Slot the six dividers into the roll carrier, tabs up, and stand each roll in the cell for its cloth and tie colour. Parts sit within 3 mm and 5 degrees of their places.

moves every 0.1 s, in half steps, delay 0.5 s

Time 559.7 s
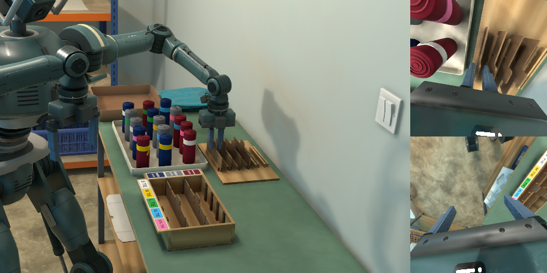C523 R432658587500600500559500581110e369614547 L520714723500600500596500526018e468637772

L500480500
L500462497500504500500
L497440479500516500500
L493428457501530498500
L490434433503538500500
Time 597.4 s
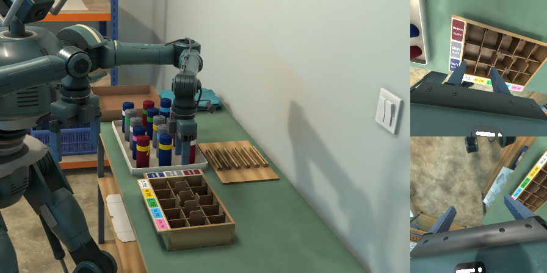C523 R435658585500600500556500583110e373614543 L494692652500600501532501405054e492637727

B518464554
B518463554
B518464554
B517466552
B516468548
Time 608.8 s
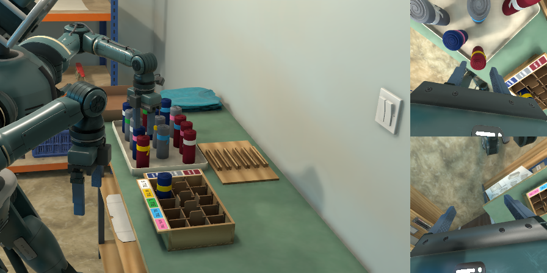C523 R449660536500600500512500599110e396626485 L462695705500600500571500429054e404636752

L500526500
L500534500
L500534500
L500526500
L502518501
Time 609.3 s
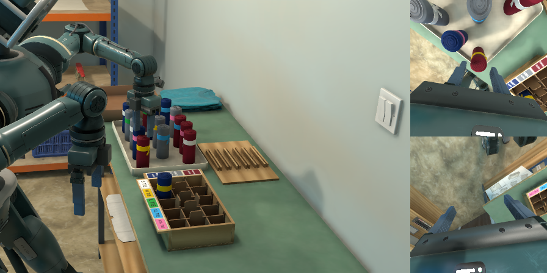C523 R449660535500600500512500599110e396626485 L462697705500600500571500429054e404636752

hold
hold
hold
L500500500500500500478
hold
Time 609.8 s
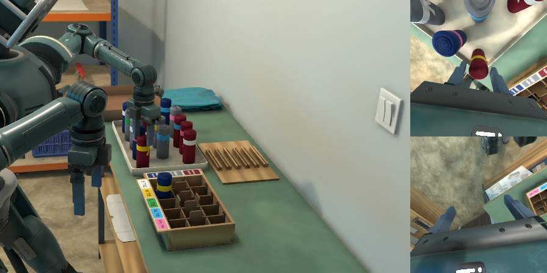C523 R449660536500600500512500599110e396626485 L462705705500600500571500429054e405636752

hold
hold
hold
hold
L500490497
L500474497
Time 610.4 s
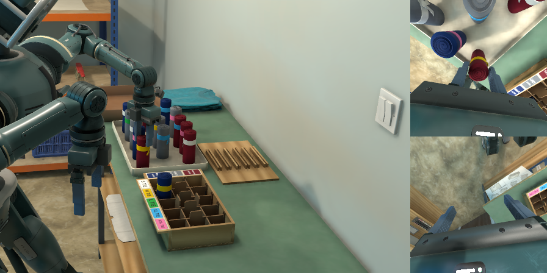C523 R449660536500600500512500599110e396626485 L463705705500600500571500429041e405636752

L509450489
L524426473
L538422451
L552432434
Re502500501 L563450422e611490464
L566464415
L569476412
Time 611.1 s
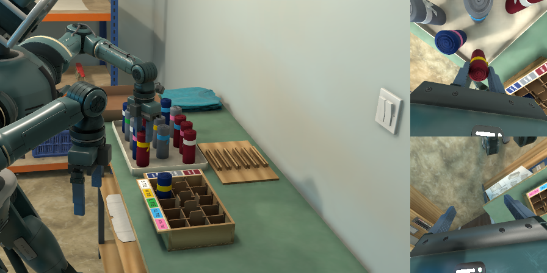C523 R448660536500600500512500599110e396626485 L465695703500600500571500429040e408636751

L569486412
L571490413
L571494413
L569498412
L569500412e569494417
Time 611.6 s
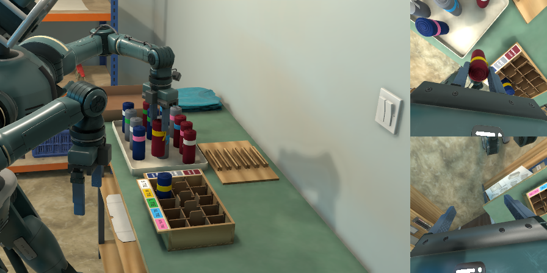C523 R449660536500600500512500599110e396626485 L479683685500600500571500429040e436634742

L567502417e561490415
L560504428
L543510450
L523516477
L507518495
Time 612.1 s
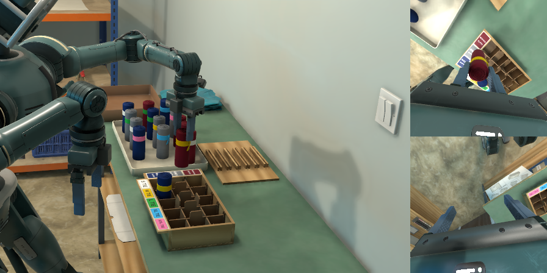C523 R449660536500600500512500599110e396626485 L500681660499600500571500429040e458633721

L501514498
L500508500
hold
hold
hold
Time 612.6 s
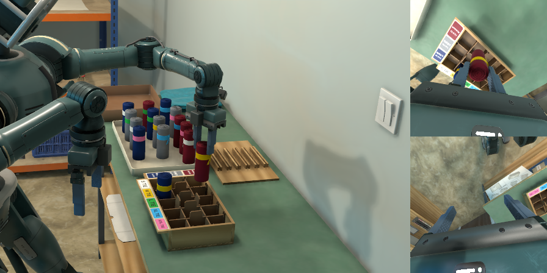C523 R449661535500600500512500599110e396626485 L509684649500600500571500429040e466633709

hold
L500512503
L500526503
L502550501
L502566501
L500570500
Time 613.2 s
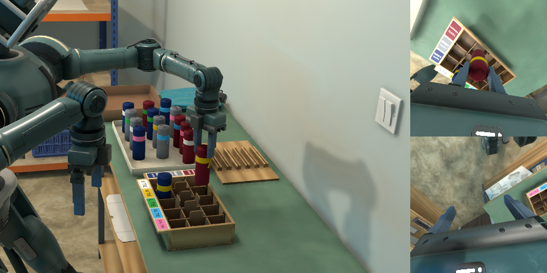C523 R449660536500600500512500599110e396626485 L509685648500600500571500429040e466634709

L500562500
L500544500
L500528500
L500512500
L500504500
